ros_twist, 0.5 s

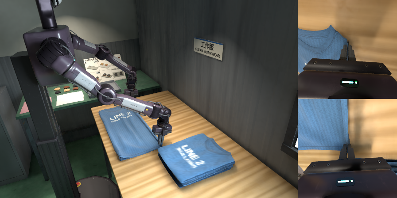R 552 -204 30, -16 -2 -99, 98 13 -16, 3. L 471 407 30, -16 -2 -99, 98 13 -16, 3. Base. Camera 271 -1204 842, 20 88 -44, 97 -25 -6

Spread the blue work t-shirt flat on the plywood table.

right_twist: {linear: {x: 0.000, y: -0.001, z: -0.001}, angular: {x: 0.00, y: 0.00, z: 0.00}}
right_gripper: {position: 0.016}
left_twist: {linear: {x: 0.001, y: 0.000, z: -0.001}, angular: {x: 0.00, y: -0.01, z: 0.00}}
left_gripper: {position: 0.015}
cmd_vel: {linear: {x: 0.000, y: 0.000}, angular: {z: 0.000}}
